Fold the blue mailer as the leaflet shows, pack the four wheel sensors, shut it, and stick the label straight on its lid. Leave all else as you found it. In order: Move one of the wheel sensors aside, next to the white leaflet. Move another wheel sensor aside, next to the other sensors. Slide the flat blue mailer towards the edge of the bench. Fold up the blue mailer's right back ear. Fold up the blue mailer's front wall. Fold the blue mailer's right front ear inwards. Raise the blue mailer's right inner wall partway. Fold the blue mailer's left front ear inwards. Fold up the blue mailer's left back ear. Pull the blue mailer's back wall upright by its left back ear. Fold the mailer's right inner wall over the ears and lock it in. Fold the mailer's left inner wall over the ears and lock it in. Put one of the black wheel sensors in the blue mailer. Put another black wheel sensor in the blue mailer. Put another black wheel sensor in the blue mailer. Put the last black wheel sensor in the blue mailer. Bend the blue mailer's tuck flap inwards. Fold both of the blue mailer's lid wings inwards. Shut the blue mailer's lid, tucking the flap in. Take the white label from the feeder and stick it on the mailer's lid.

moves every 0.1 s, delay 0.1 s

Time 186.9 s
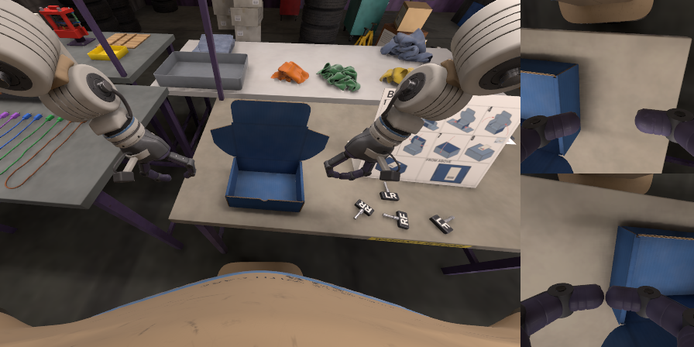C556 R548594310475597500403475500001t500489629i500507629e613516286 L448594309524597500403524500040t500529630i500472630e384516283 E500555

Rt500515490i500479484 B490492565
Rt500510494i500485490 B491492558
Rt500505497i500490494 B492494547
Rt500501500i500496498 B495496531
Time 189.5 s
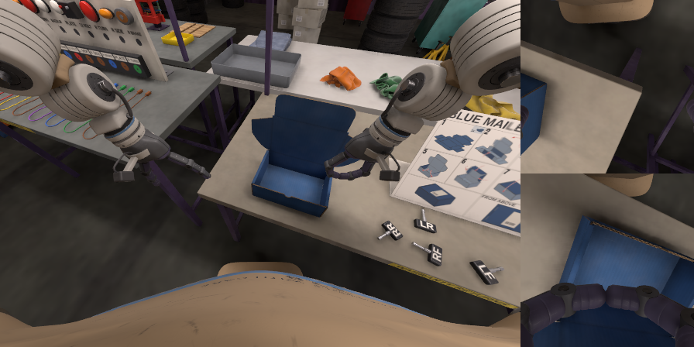C555 R548594310475597500403475500000t500491629i500506630e613516286 L448594309524597500403524500126t500574646i500426647e384516284 E500555

Rt500462520i500540520
Rt500447514i500557515
Rt500456504i500552504
Rt500475498
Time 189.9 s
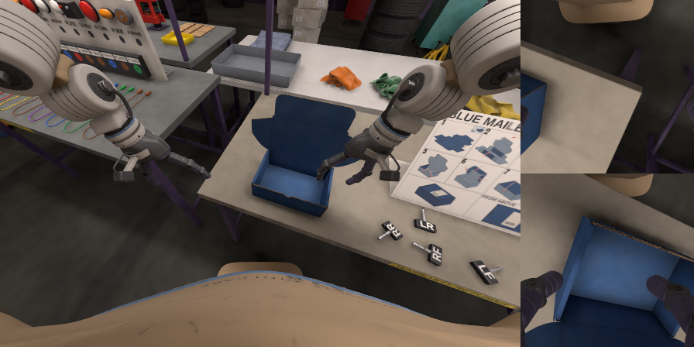C555 R548594310475597500403475500089t500445649i500551651e613516286 L448594309524597500403524500126t500575646i500426647e384516284 E500555

Rt500488497i500515496
Rt500494498i500506498
Rt500497499
Rt500498500
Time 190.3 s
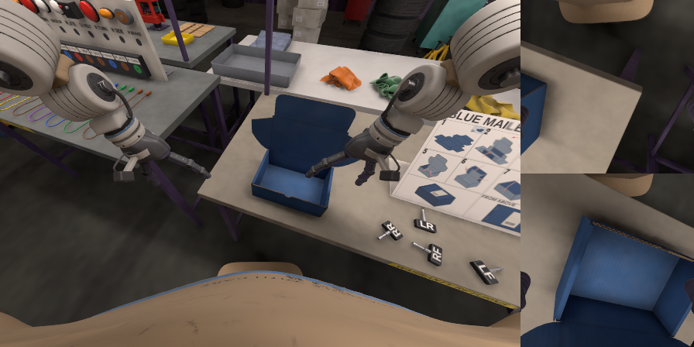C555 R548594310475597500403475500126t500427646i500573647e613516286 L448594309524597500403524500126t500575646i500426647e384516284 E500555

hold
R506502496499504499500t500509500i500490500 Lt500491500i500510500
R522509490497515497500t500512500i500488500 Lt500487500i500512500
R535515485495523495500t500511500i500488500 Lt500489500i500511500
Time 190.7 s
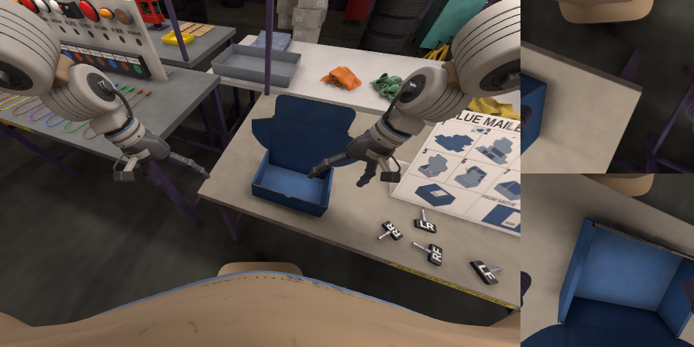C555 R551595309477597500403477505119t500432647i500568647e614516286 L448594309524597500403524500120t500569646i500432647e384516284 E500555

R541518483495525494500t500508500i500489500 Lt500492500i500510500
R541519483496524494500t500506500i500489500e520508482 Lt500494500i500511500
R541519482496523494500t500505499i500489500e519503480 Lt500495500i500511500
R540518482496523495500t500505499i500489500e520506478 Lt500494500i500510500
